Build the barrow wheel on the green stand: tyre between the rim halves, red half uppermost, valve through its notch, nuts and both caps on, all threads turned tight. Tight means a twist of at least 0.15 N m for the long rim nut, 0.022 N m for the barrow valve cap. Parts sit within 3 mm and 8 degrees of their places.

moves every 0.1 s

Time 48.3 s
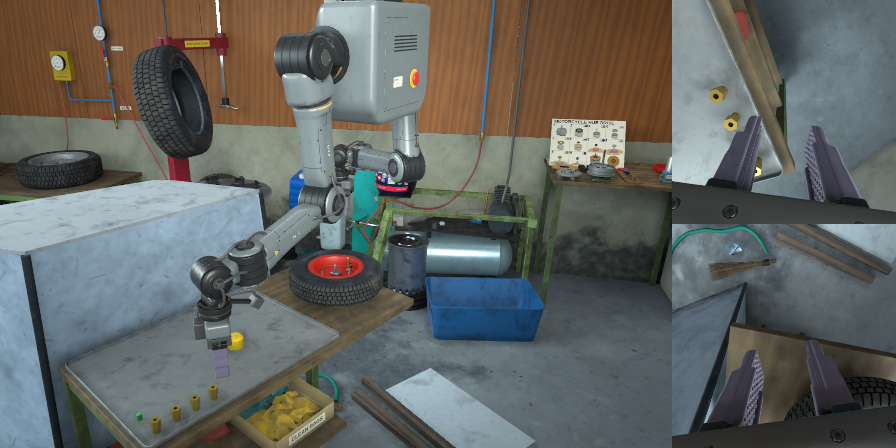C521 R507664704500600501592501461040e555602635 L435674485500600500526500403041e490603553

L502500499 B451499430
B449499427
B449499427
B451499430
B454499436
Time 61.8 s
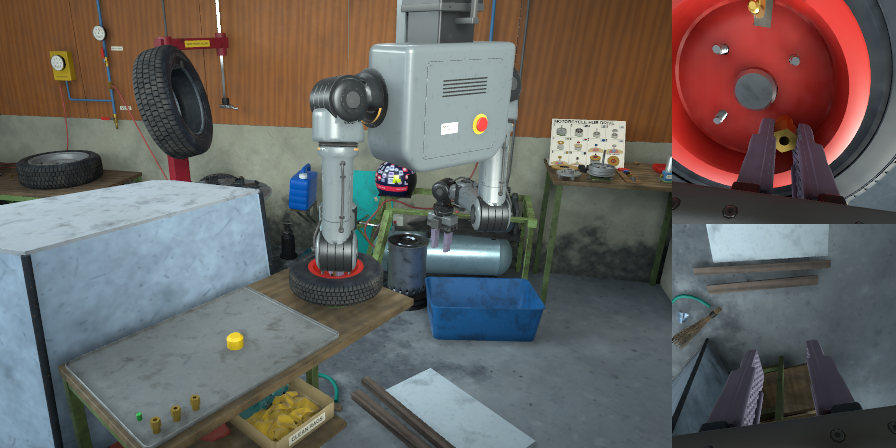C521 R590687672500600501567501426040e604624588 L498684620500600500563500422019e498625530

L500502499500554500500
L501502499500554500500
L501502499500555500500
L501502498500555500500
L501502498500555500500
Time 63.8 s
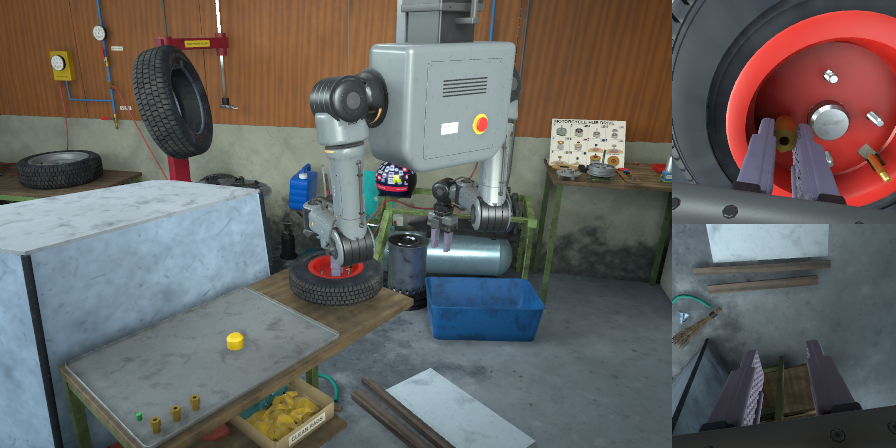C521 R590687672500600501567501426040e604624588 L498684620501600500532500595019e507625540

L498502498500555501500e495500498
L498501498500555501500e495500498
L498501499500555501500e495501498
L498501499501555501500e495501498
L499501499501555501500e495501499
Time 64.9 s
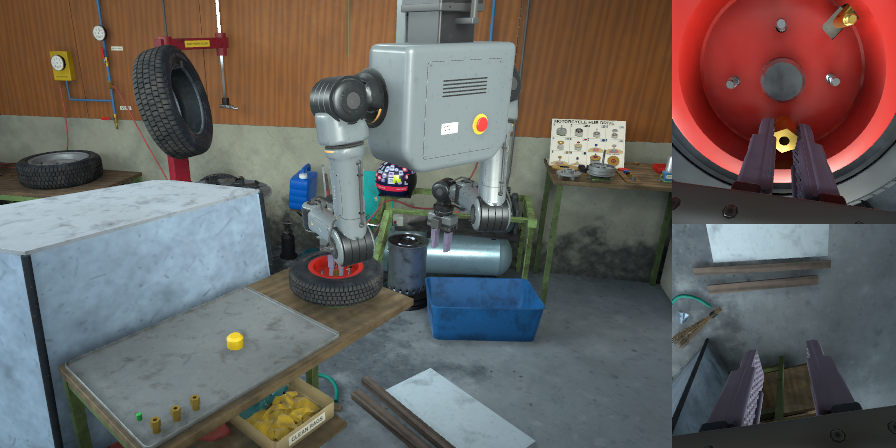C521 R590686672500600501567501426040e604624588 L498685620500600500599500483019e507625541

L500501499500501501507
hold
L500501499500500500500
hold
L499500500
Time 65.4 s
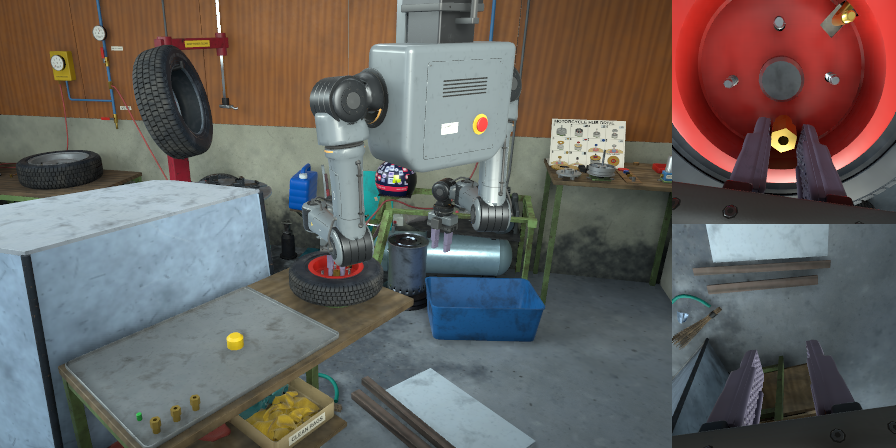C521 R590687672500600501567501426040e604624588 L498685619500600500598500483026e506625540

L499496501
L499489501e515498499
L500487501500487500500e514498495
L500493499500465500500
L500499500500450500500
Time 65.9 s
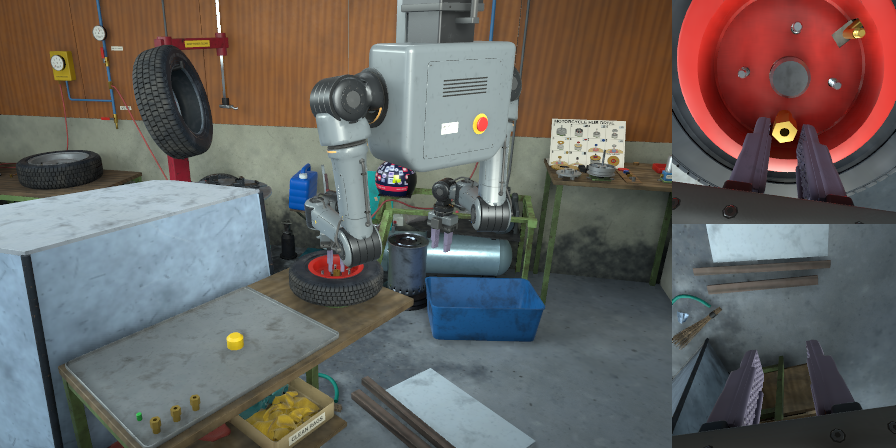C521 R590686672500600501567501426040e604624588 L498681620500600500600500507026e510625538

L499500500500446500500
L500500500500446500500
L501500500500446500500
L500501500500445500500
L500500500500446500500
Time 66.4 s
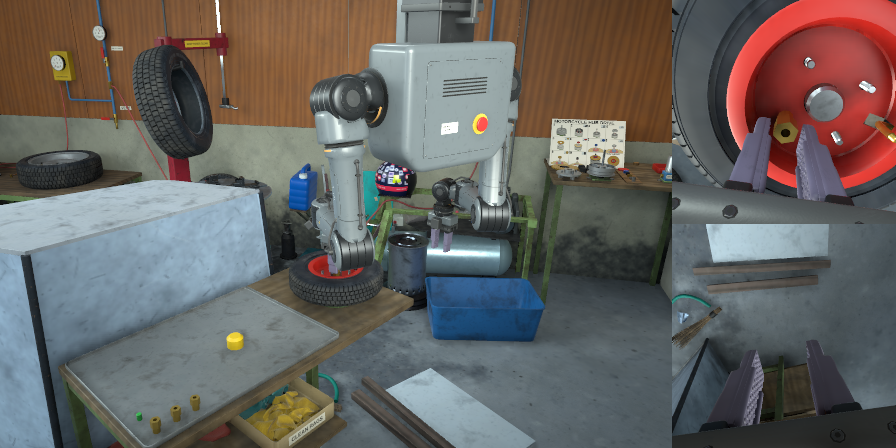C521 R590687672500600501567501426040e604624588 L498681620500600500543500590026e506625533

L500500500500446500500
L500500500500446500500
L500500500500446500500
L500500500500446500500
L500500500500445500500
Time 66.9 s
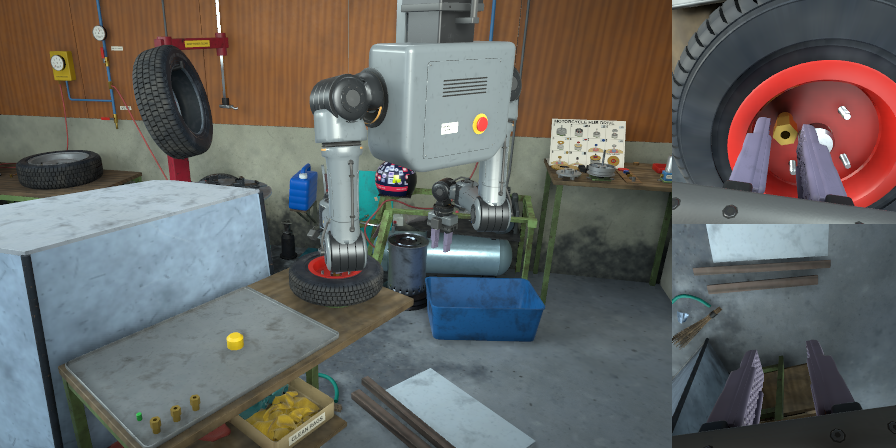C521 R590687672500600501567501426040e604624588 L498681620500600500444500583026e502625529

L500500500500445500500
L500500500500446500500
L500500501500446500500
L500500500499446500500
L500500500499446500500
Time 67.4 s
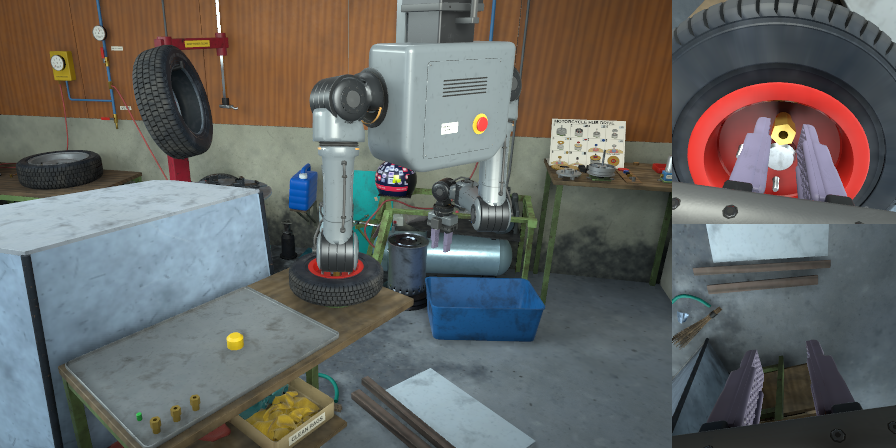C521 R590687672500600501567501426040e604624588 L498681620500600500400500493026e498625529

L500500500500446500500
L500500500500446500500
L500500500500445500500
L500500500500446500500
L500500500500446500500
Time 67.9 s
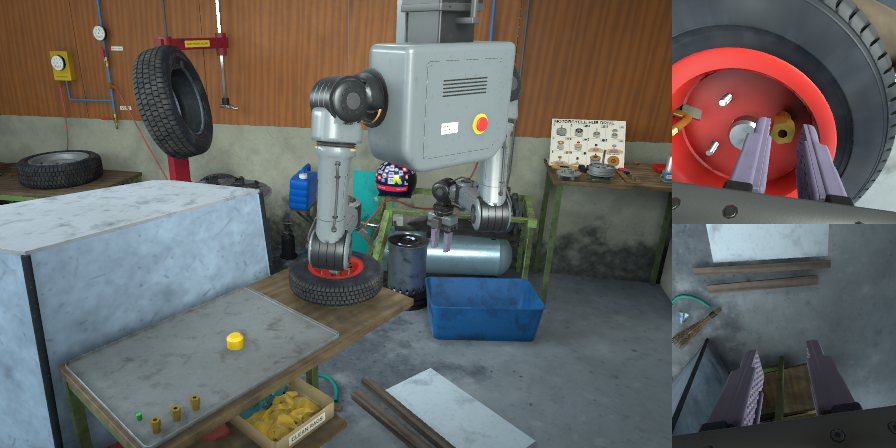C521 R590687672500600501567501426040e604624588 L498681620500600500456500410026e493625532

L500500500500446500500
L500500500500446500500
L500500500500445500500
L500500500500445500500
L500500500500446500500
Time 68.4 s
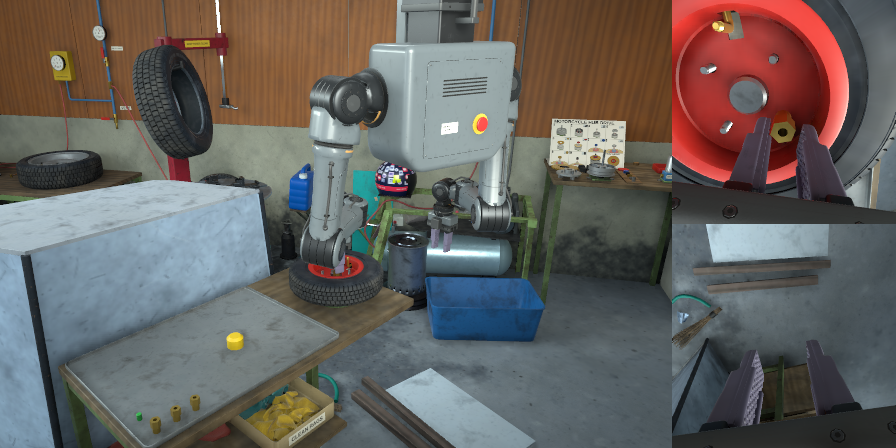C521 R590687672500600501567501426040e604624588 L498681620500600500557500417026e489625538

L499500500500446500500e495500507
L500500500500446500500e498500502
L500504500499458500500e506501499
L500511500500480500500e518502497
L501512500e519502497
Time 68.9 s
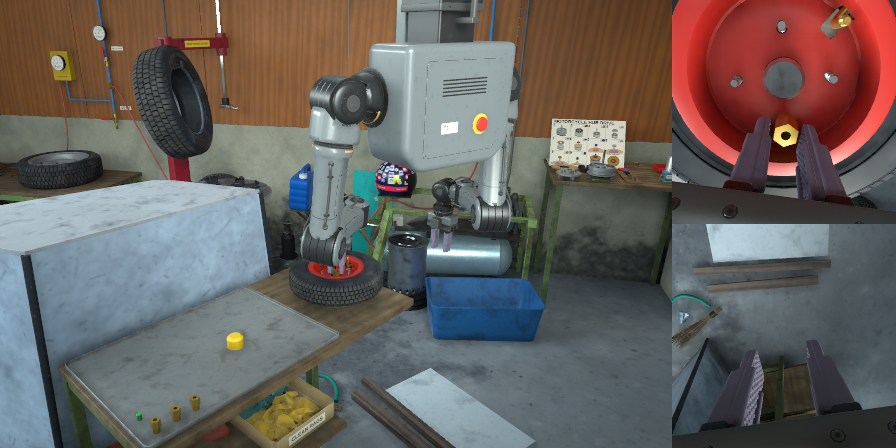C521 R590686672500600501567501426040e604624588 L497683620500600500599500483026e491625539

Le509501498
L499501500
L498500500500500500500
L500500500500500500484
hold
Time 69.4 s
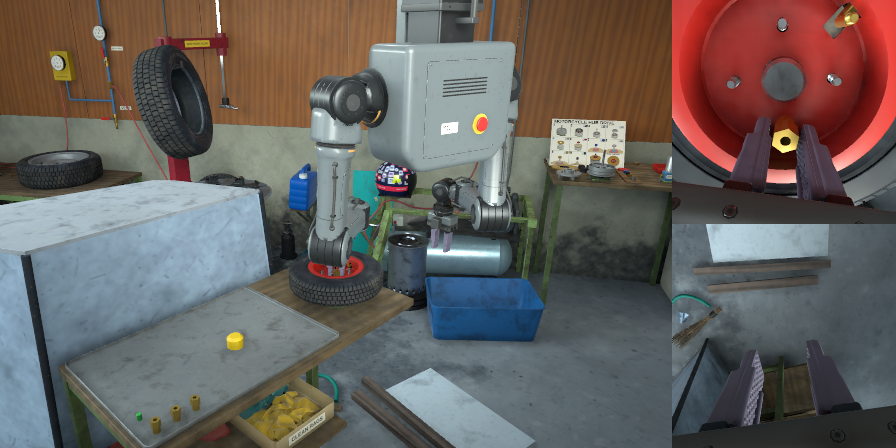C521 R590687672500600501567501426040e604624588 L498685620500600500599500483026e494625539

hold
hold
hold
hold
L500500500500513500500
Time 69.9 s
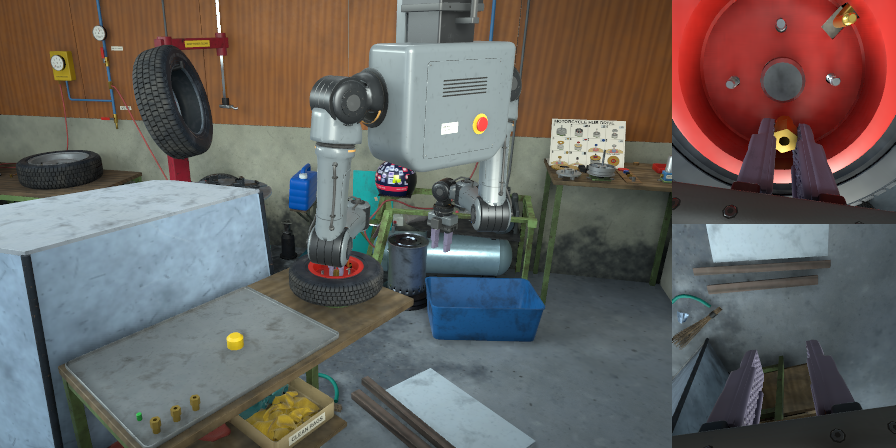C521 R590687672500600501567501426040e604624588 L498685620500600500599501483019e494625539

L500500500500535500500
L500500500500549500500
L500500500500554500500
L500500500499555500500
L501500500500554500500
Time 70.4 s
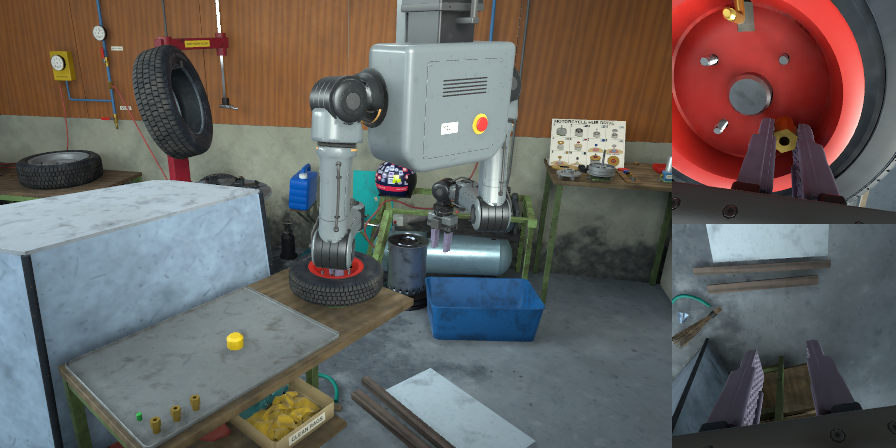C521 R590687672500600501567501426040e604624588 L498685620500600500550500413019e496625534

L501500499500554500500
L501500499500554500500
L501500499500554500500
L501500499500555500500
L501500498500554500500
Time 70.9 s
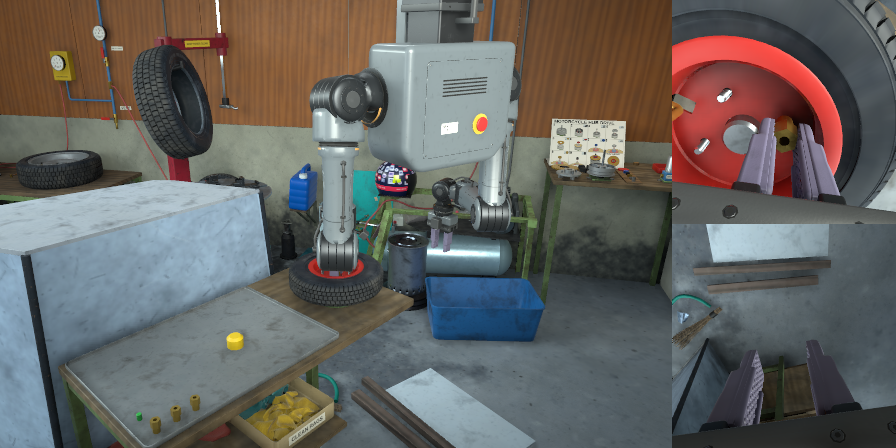C521 R590686672500600501567501426040e604624588 L498685620500600500450500413019e498625530

L501500498500554500500
L501500498500555500500
L500499497500555500500
L500499497500554500500
L500499497500554501500
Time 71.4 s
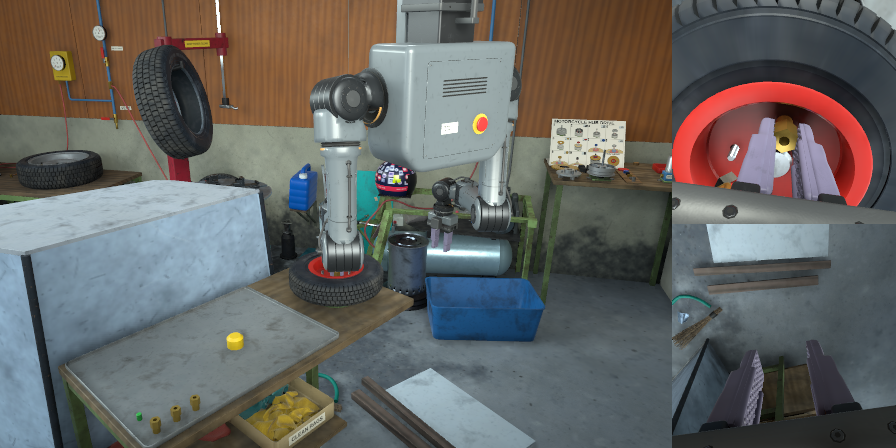C521 R590686672500600501567501426040e604624588 L498685620500600500400500500019e501625530

L499499497500554501500
L499499497499554501500
L499499497499555501500
L498499497499554501500
L498499497499554501500
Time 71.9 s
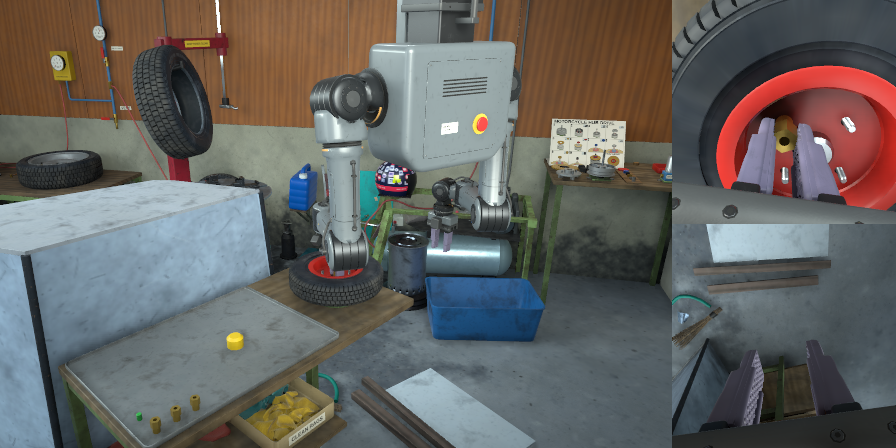C521 R590686672500600501567501426040e604624588 L498685620501600501450500587019e503625532

L498499498500554501500
L498499498500554501500
L498499498500555501500
L498499499500554501500
L498499499500554501500
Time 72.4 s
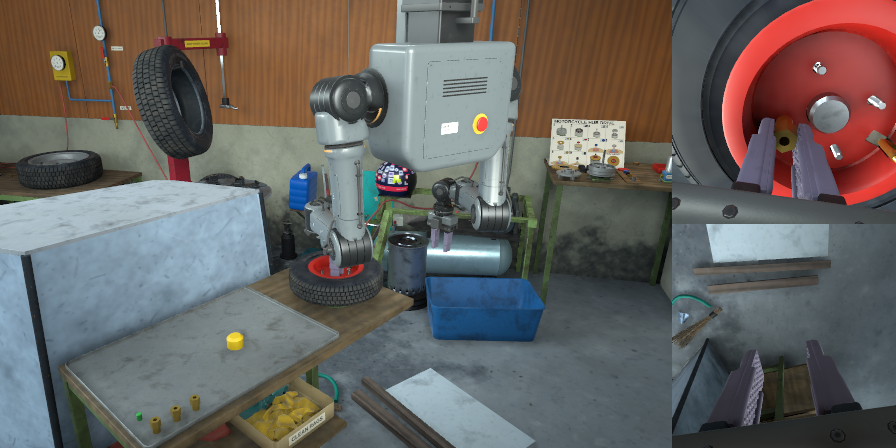C521 R590686672500600501567501426040e604624588 L498685620501600500550500587019e506625539

L498499499501554501500e499500505
L498499499501555501500e497501498
L498499500501555501500e498501498
L499499500500554501500e499500499
L499499500500541501500
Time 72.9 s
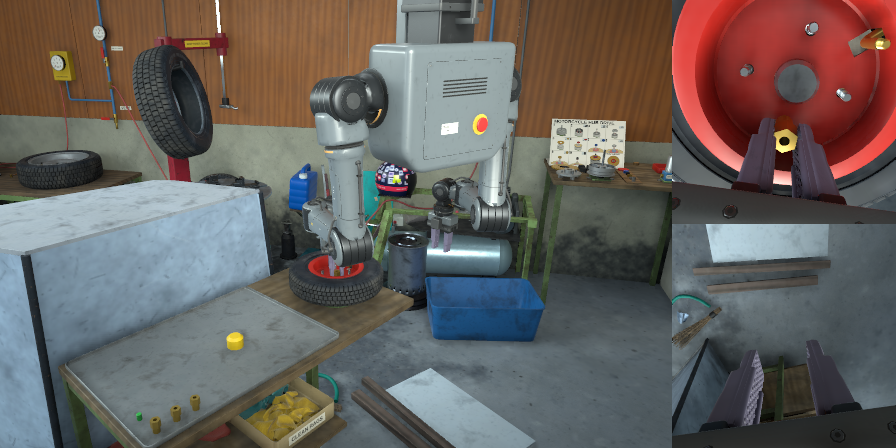C521 R590686672500600501567501426040e604624588 L498685620500600500600500500019e506625540

L499499500500520500500
hold
hold
hold
L500499500500500500510
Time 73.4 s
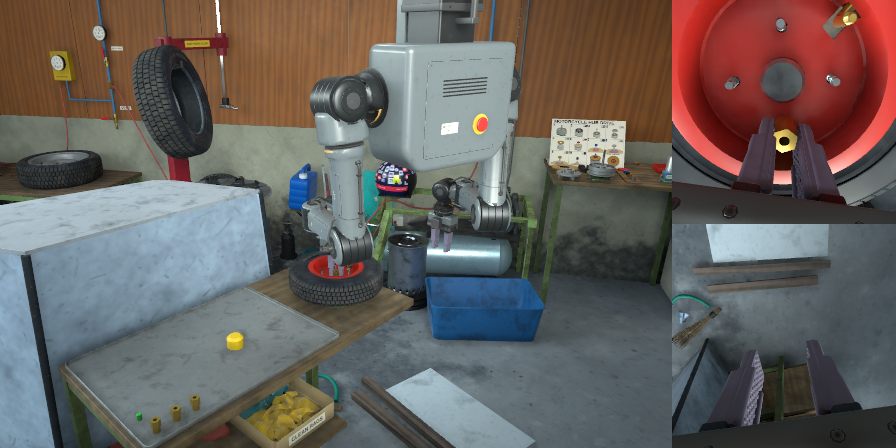C521 R590687672500600501567501426040e604624588 L498685620500600500598500483020e506625541

L500499500500500500507
hold
L500499500
L500496500
L500490500e513499498
